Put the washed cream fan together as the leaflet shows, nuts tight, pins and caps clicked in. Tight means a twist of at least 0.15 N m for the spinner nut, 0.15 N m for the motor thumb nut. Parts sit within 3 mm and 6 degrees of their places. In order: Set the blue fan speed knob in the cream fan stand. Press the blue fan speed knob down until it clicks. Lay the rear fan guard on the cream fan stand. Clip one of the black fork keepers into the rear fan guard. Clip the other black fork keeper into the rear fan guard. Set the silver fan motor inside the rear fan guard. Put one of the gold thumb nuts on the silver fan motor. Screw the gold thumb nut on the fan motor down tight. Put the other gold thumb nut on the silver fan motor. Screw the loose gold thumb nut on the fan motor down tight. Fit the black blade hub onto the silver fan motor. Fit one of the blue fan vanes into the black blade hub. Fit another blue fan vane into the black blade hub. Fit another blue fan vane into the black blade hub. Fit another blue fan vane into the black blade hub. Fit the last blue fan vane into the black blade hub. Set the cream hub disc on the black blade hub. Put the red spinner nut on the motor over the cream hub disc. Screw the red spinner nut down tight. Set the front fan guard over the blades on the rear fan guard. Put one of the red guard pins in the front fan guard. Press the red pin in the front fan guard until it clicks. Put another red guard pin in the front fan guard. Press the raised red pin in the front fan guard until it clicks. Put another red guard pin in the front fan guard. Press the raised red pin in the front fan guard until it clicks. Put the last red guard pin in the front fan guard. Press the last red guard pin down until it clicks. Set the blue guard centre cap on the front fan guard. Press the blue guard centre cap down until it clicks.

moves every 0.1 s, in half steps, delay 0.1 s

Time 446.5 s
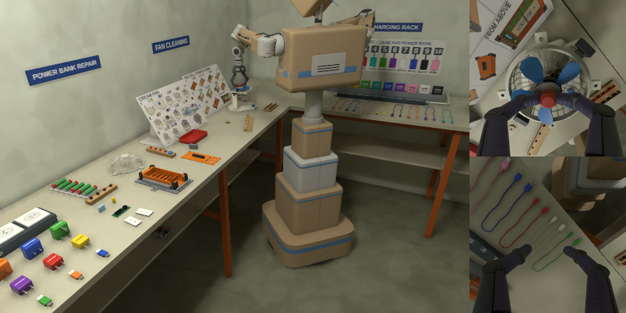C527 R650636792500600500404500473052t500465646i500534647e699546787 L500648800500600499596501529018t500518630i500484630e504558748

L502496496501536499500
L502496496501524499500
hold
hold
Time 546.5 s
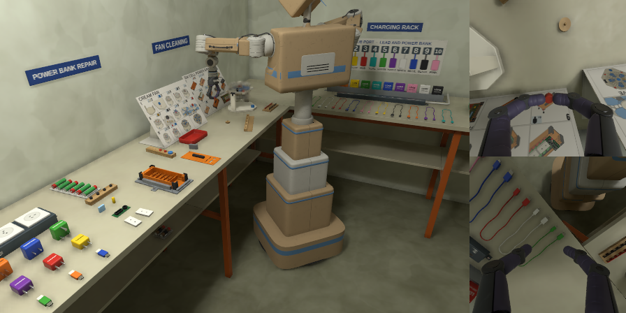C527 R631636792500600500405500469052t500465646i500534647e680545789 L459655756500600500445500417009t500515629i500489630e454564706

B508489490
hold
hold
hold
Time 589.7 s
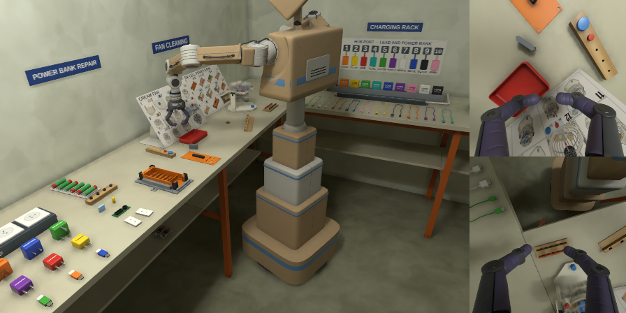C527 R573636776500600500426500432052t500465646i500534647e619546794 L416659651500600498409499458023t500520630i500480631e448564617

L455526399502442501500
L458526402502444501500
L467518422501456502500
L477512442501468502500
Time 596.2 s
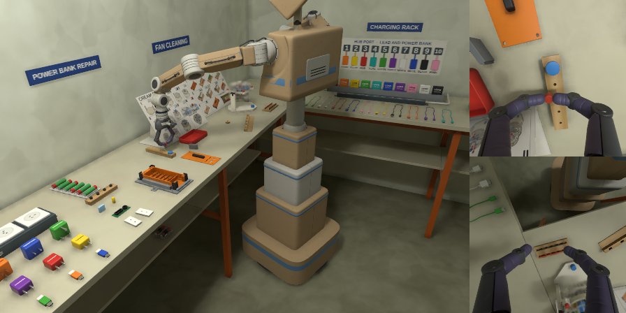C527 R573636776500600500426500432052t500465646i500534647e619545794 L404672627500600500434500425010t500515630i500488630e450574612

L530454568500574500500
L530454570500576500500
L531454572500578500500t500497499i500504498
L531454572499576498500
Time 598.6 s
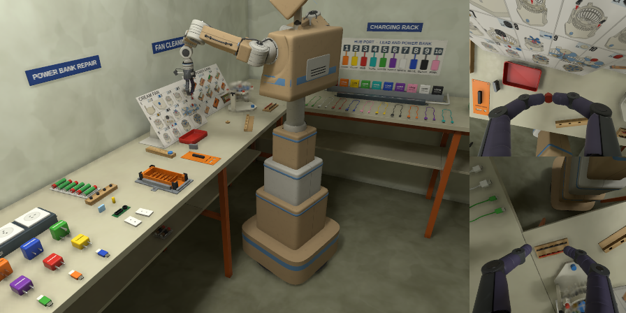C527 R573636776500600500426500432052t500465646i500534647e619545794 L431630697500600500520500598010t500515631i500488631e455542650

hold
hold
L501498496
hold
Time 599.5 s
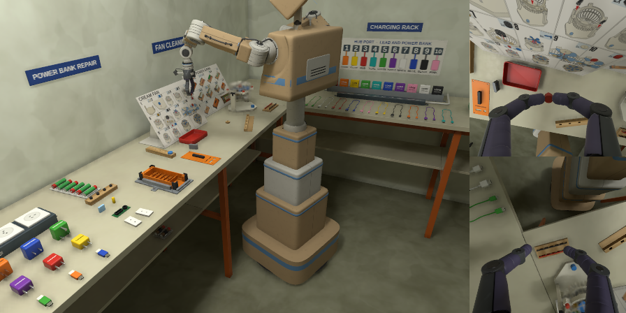C527 R573636776500600500426500432052t500465646i500534647e619545794 L431630697500600501520499598010t500515630i500488631e455542650

B511489461
L505496503498500501500 B515485449
B518482439
B519480432
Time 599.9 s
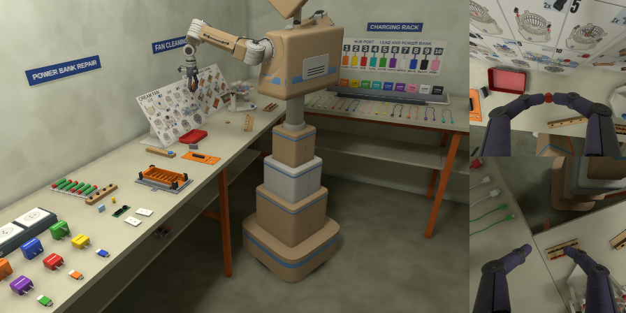C527 R584636782500600500420500440052t500465646i500534647e632546795 L434630718500600500530499595010t500515630i500488631e454542670

B521478424
B522476420
B522476421
B522477422
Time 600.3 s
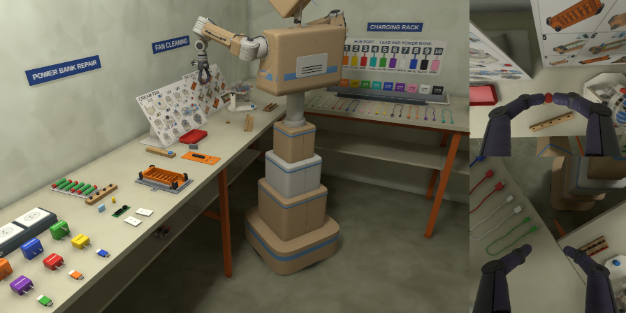C527 R608636790500600500409500458052t500465646i500534647e657545792 L448630759500600500549500587010t500515630i500488631e457542707

B520479428
B518481435
L500498494 B516484445
B513487455
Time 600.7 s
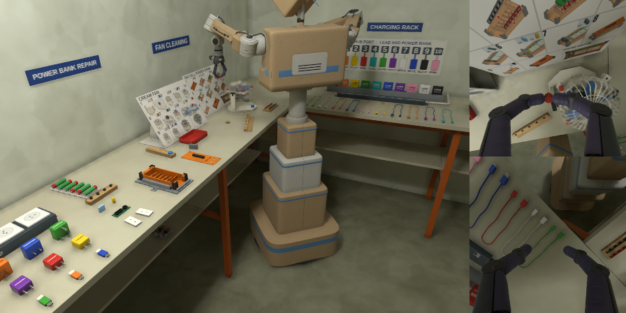C527 R631636793500600500403500476052t500465646i500534647e682545785 L468630792500600500564500576010t500515630i500488631e468542743

B509491468
B505495482
hold
hold
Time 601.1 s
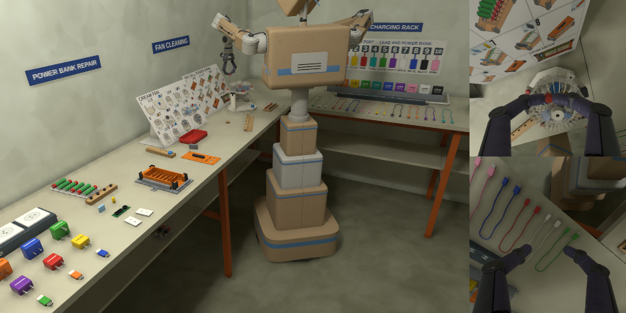C527 R646636792500600500401500488052t500465646i500534647e692545780 L484630811500600500573500568010t500515630i500488631e475542759

hold
hold
hold
hold
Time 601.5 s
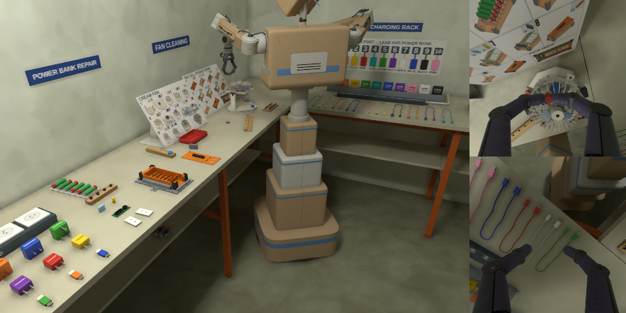C527 R645636792500600500401500488052t500465646i500534647e692545780 L483630811500600500573500568010t500515630i500488631e476542759

hold
hold
L509504505500512500500
L519514518501526498500
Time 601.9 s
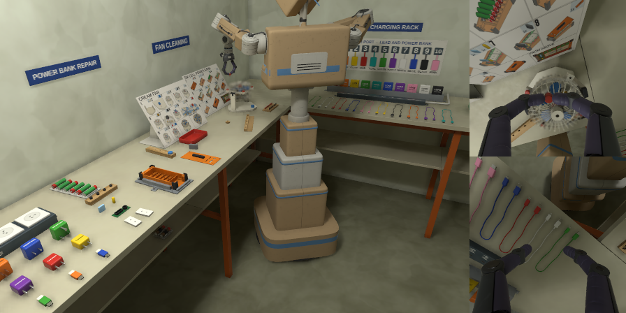C527 R645636792500600500401500488052t500465646i500534647e692545780 L483630811500600500573500568010t500515630i500488631e476542759

L530522529501540498500
L537530534504550498500e541532535
L538540535504552498500e544546538
L534548532504546498500e545554536
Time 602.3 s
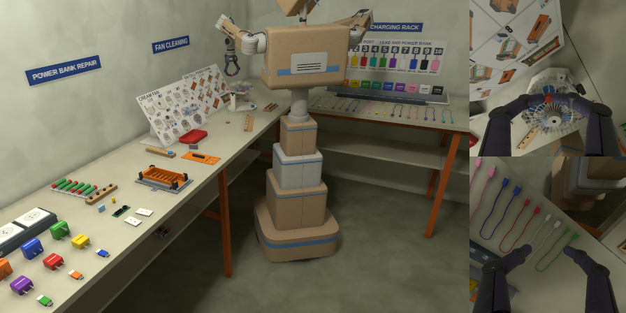C527 R645636792500600500401500488052t500465646i500534647e692545780 L488633816501600500586499551010t500515630i500488631e482546764

L521548519501528498500e533548526
L509542505501512498500i500504497e512544514
L501524498
L498508496
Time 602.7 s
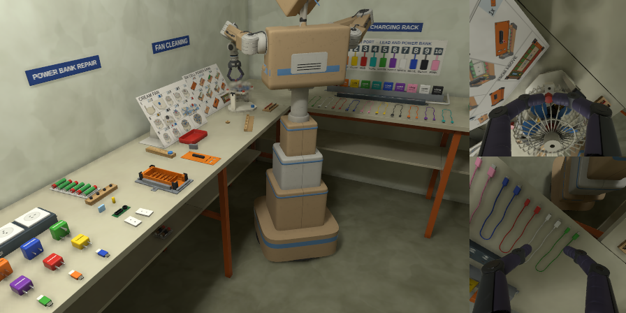C527 R645636792500600500401500488052t500465646i500534647e692545780 L494645822503600500597497526010t500515630i500488631e488555769

Li500503498
hold
hold
L502504494502498501500
L506510492
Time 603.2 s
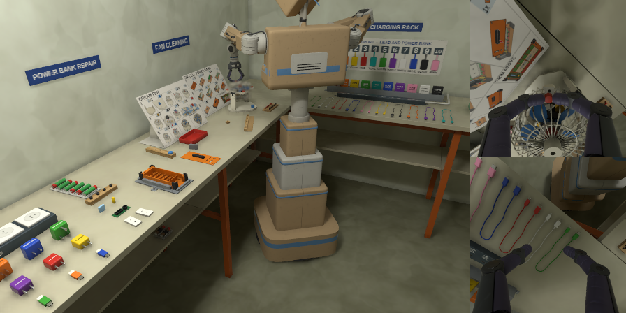C527 R645636792500600500401500488052t500465646i500534647e692545780 L493646822503600501597497526010t500515630i500488630e487557769

L505508494
hold
L501498496
hold
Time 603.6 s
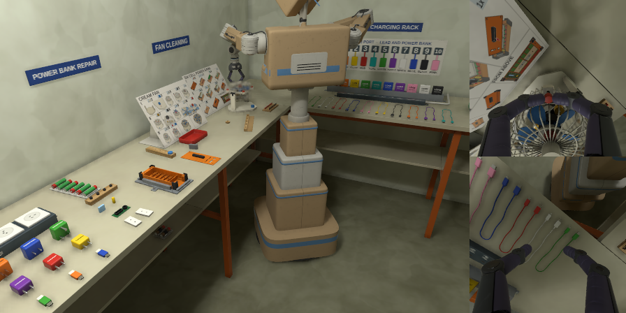C527 R645636792500600500401500488052t500465646i500534647e692545780 L494648821502600501596497527010t500515630i500488630e487558769

hold
L499498494
L501500493
L501502493
L499502494
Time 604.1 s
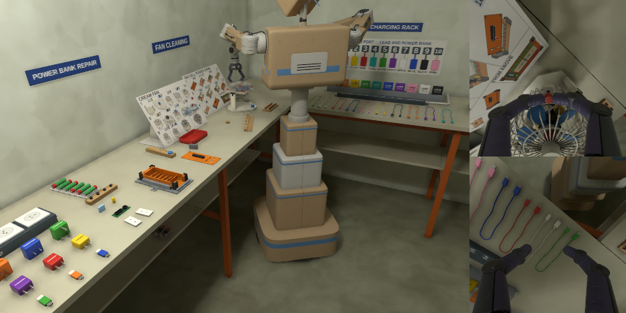C527 R645636792500600500401500488052t500465646i500534647e692545780 L494648821502600501596497527010t500515630i500488630e487558769

hold
L500502497
L501504496
L501506496
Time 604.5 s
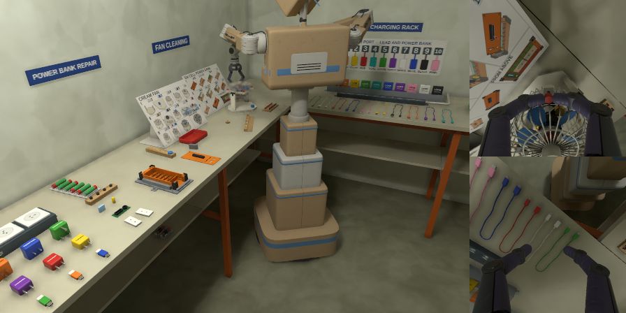C527 R645636792500600500401500488052t500465646i500534647e692545780 L494649821502600501596497527010t500515630i500488630e486558769

L501506496
L501508496
L500506497
L500506497
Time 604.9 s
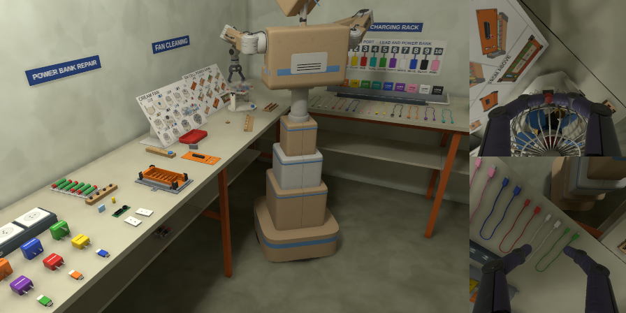C527 R645636792500600500401500488052t500465646i500534647e692545780 L494651821502600501596497527010t500515630i500488630e487559769

hold
L499500494
hold
hold
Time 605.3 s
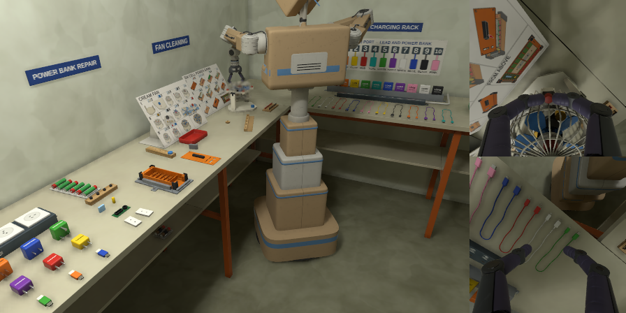C527 R645636792500600500401500488052t500465646i500534647e692545780 L494652821502600501596497527010t500515630i500488630e487560769

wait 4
Lt500499499i500502499
Lt500499500i500501500
Lt500501500i500499500
L501498496t500504500i500497500
Li500497500
hold
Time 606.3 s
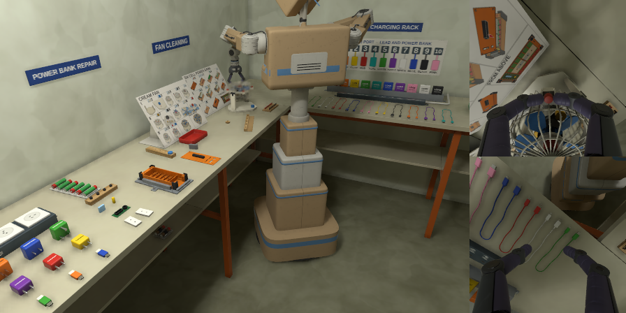C527 R645636792500600500401500488052t500465646i500534647e692545780 L494652821502600501596497527014t500517630i500486630e487560769

Lt500499500i500498500
Lt500499500i500498500
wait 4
L501494496
L501490496
L501484496
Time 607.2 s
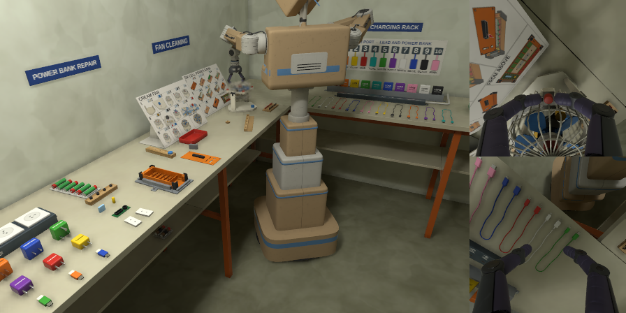C527 R645636792500600500401500488052t500465646i500534647e692545780 L494652821502600501596497527018t500518630i500483630e487560769

L499482494
L498484496t500495500i500505500
hold
L497496495t500495500
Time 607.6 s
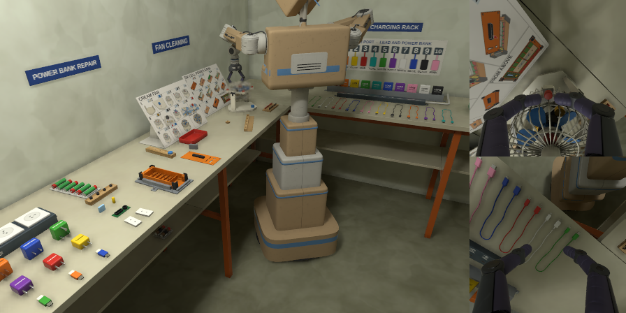C527 R645636792500600500401500488052t500465646i500534647e692545780 L494650821502600501596497527017t500518630i500483630e486558769

L495498493t500497500i500505500
L494496495t500497500i500505500
Lt500497500i500505500
Lt500497500i500505500
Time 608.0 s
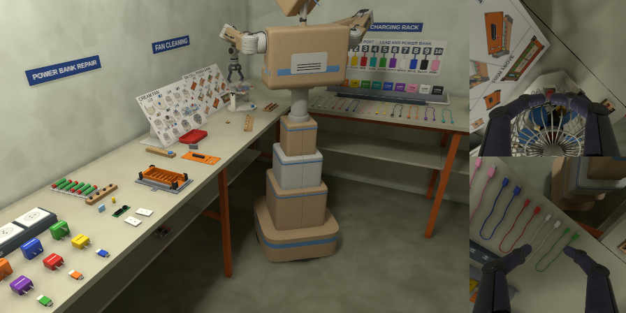C527 R645636792500600500401500488052t500465646i500534647e692545780 L493649821502600501596497527005t500511630i500490631e486558768

L501498496t500496500i500505500
Lt500496500
L501500496t500496500i500502500
L498504496t500498499i500504498
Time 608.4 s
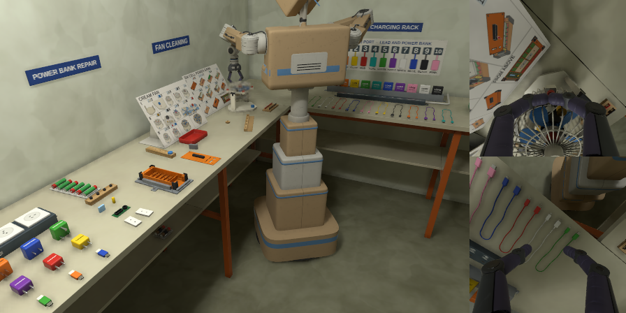C527 R645636792500600500401500488052t500465646i500534647e692545780 L493649821502600501596497527000t500508630i500494631e486558768

L498506496t500498498i500505497
L498508496
L500510497t500491494i500516490
L500510497t500485489i500524481
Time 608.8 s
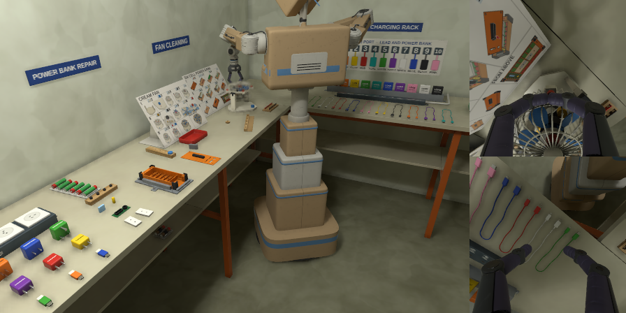C527 R645636792500600500401500488052t500465646i500534647e692545780 L493651821502600501596497527000t500507630i500495631e486559768

L498510496t500482486i500527476
L498510496i500527477
Lt500484488
hold
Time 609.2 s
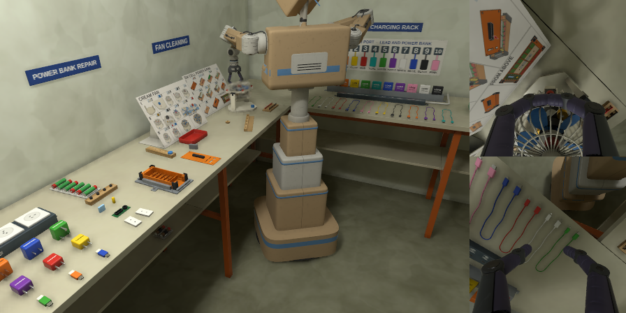C527 R645636792500600500401500488052t500465646i500534647e692545780 L493652821503600502596497527000t500506628i500496629e486560769

hold
L499508494
L499506494
hold
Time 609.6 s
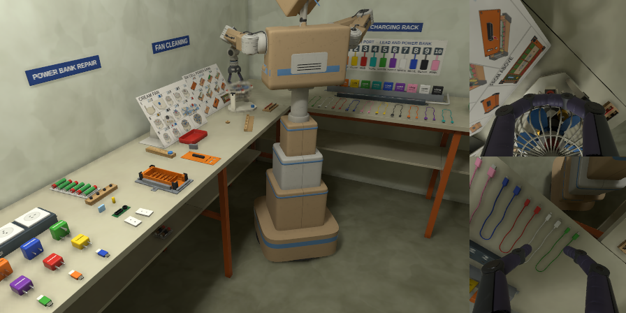C527 R645636792500600500401500488052t500465646i500534647e692546780 L493652821502600502596497527000t500506628i500496629e487560769

hold
L501496496
L499494494
L499488494
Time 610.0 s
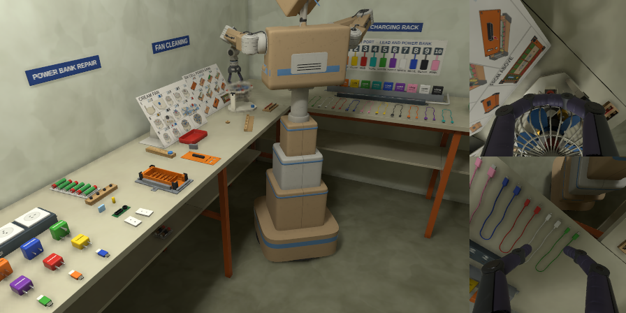C527 R645636792500600500401500488052t500465646i500534647e692546780 L493652821502600501596497527000t500506628i500496629e487560769

L499480494
L501462496
L498446493i500526478
L483434479500490500500t500492493i500517487
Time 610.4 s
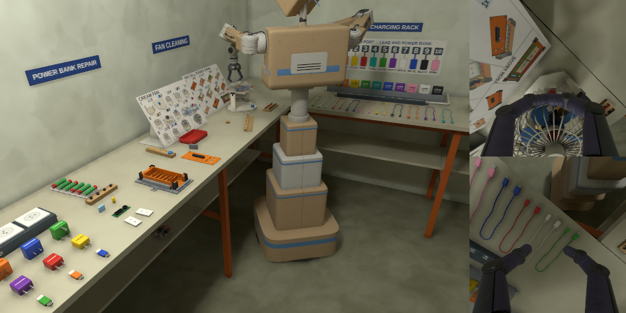C527 R645636792500600500401500488052t500465646i500534647e692545780 L493647821502600502596497527000t500506628i500496629e486558768

L463434460500480500500t500506499i500496497
L440454440500468500500t500518502i500481501
L426480426497462500500t500519503i500479501
L420496424497460500500i500482503
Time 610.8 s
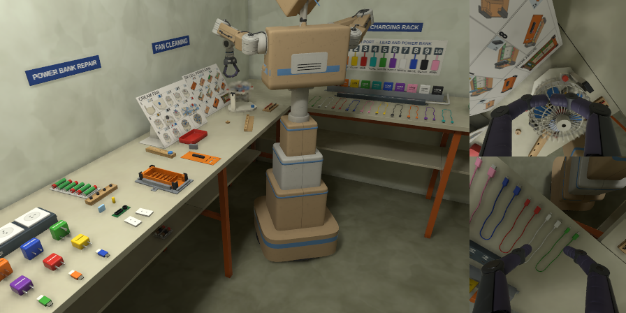C527 R645636792500600500401500488052t500465646i500534647e692545780 L484636813502600503591497542011t500516629i500488629e476550761

L428498430497462500500
L442498441497468500500
L460496458500478500500
L479498475500488500500t500499499
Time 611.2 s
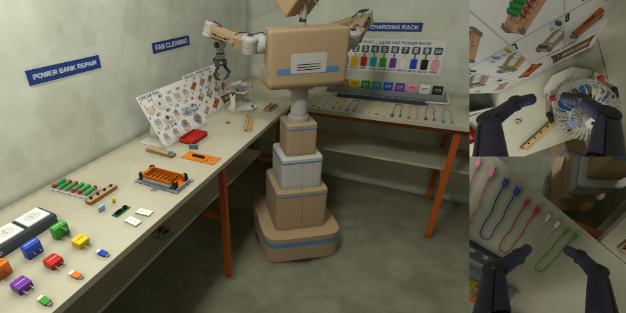C527 R645636792500600500401500488052t500465646i500534647e692545780 L471636801501600502579498562034t500526631i500475631e462550749

L493498489
hold
hold
hold
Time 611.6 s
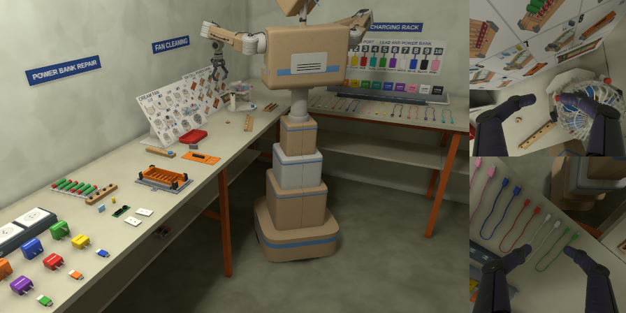C527 R645636792500600500401500488052t500465646i500534647e692545780 L468636798501600502575498566033t500525630i500475631e459550746

hold
B499501503
B495503512
B489506525
L499496494500500500500 B482509538
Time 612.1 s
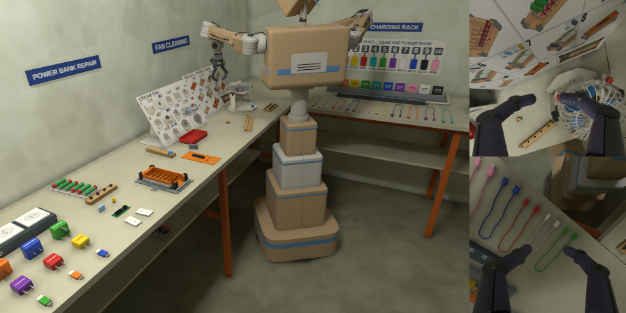C527 R644636792500600500401500487052t500465646i500534647e691545780 L466636796501600502574498567033t500525630i500475631e458550743

B477512550
B472514561
B468515569
B466516574
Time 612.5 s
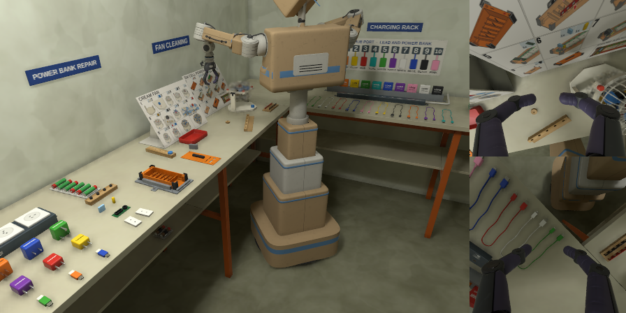C527 R628636789500600500404500473052t500465646i500534647e677545784 L452636769501600502564498576033t500525630i500475631e451550716

B465517578
B463518581
B464517579
B466516573
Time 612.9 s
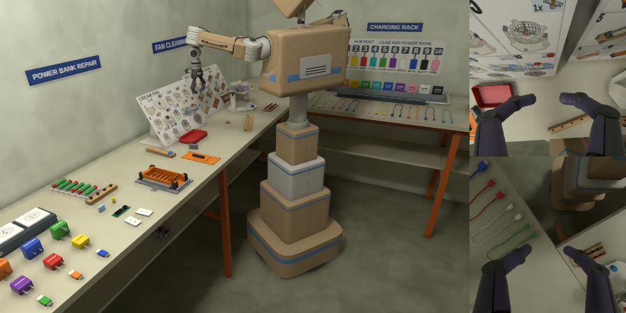C527 R604636781500600500412500453052t500465646i500534647e653545787 L437636723500600502546498589033t500525630i500475631e448550671

B470515565
B474513557
B479511547
B485508533
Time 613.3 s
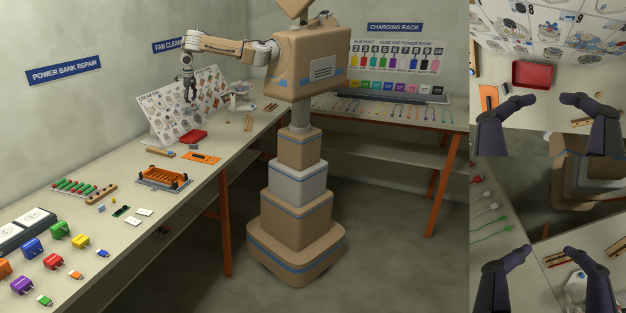C527 R585636769500600500423500437052t500465646i500534647e632546785 L432636680500600502528498596033t500525630i500475631e454550632

B491505520
hold
hold
hold
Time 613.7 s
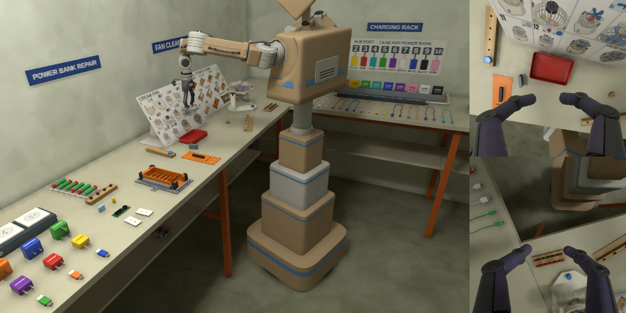C527 R579636765500600500427501432052t500465646i500534647e625546783 L433636665500600502522498598033t500525630i500475631e457550619

hold
hold
L494510477500492500500
L482526455500482500500
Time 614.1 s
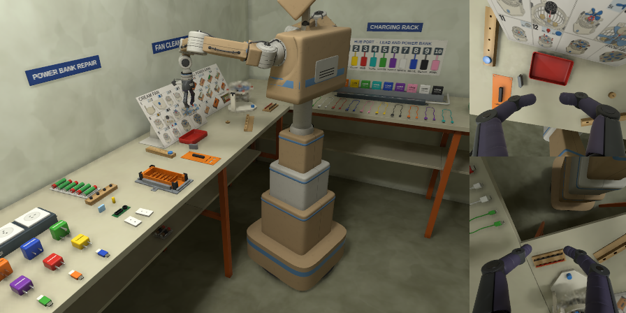C527 R580636765500600500427500432052t500465646i500534647e625545783 L433636665500600502522498598033t500525630i500475631e457550618

L471542431500470500500
L463550417500464500500
L458556408500462500500
L458556406498460501500
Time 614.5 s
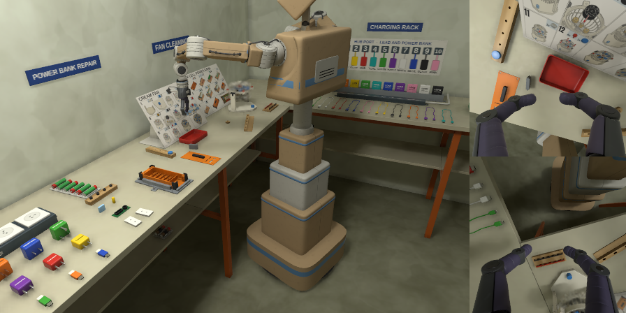C527 R580636765500600500427500432052t500465646i500534647e625545783 L427644653500600502503498600033t500525630i500475631e456556611

L457558404498458501500
L458556408499460502500
L459556410501462502500
L462552415501464502500
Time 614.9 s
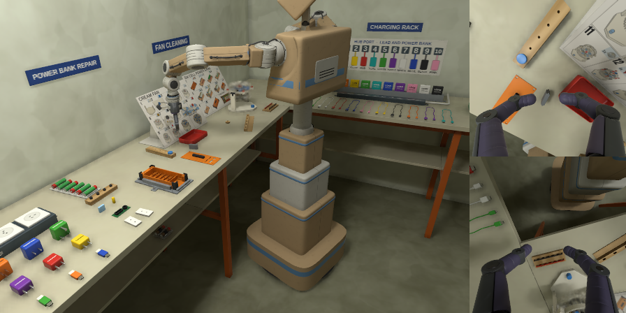C527 R580636765500600500427500432052t500465646i500534647e625546783 L418656636501600501478500597033t500525630i500475631e456563604

L471540431499470502500
L478528450499478502500
L489512474
L499502490500496500500
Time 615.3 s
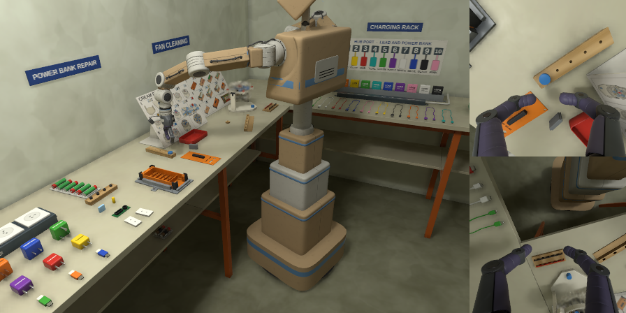C527 R579636765500600500427500432052t500465646i500534647e625546783 L410666620500600500455500589033t500525630i500475631e457570604

hold
L504496501
hold
L502498501
L502514499
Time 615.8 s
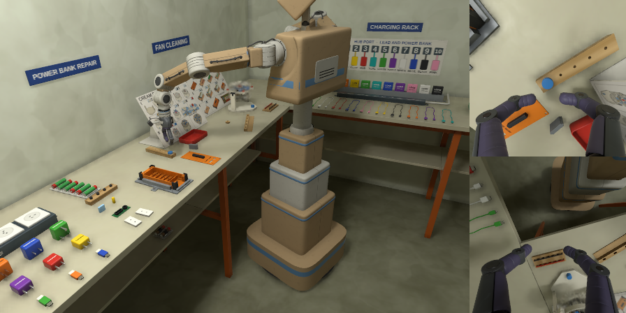C527 R580636765500600500427500432052t500465646i500534647e625546783 L409668618500600500452500588033t500525630i500475631e457571604

L502532499
L504544499499500502500
L504546499
L504540499
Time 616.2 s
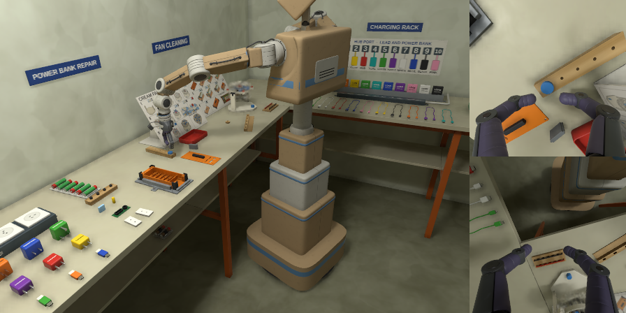C527 R580636765500600500427500432052t500465646i500534647e625546783 L409674618500600500452500588033t500525630i500475631e457575607

L502530499
L502516501
L504504499
hold
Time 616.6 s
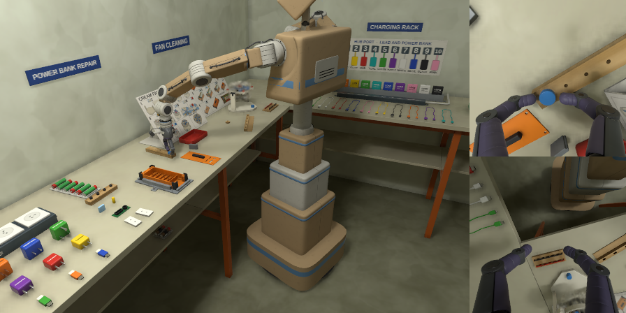C527 R580636765500600500427500432052t500465646i500534647e625546783 L409681617500600500452500588033t500525630i500475631e457581610

hold
hold
hold
L504494501
L506494500
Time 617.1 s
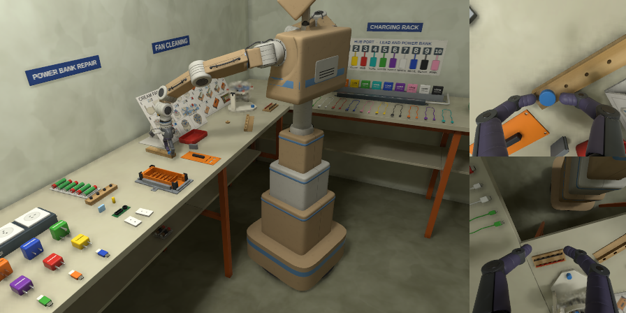C527 R580636765500600500427500432052t500465646i500534647e625546783 L409681617499600500452500588033t500525630i500475631e457581610

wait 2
L504494499
hold
L504496499
hold
L504498501
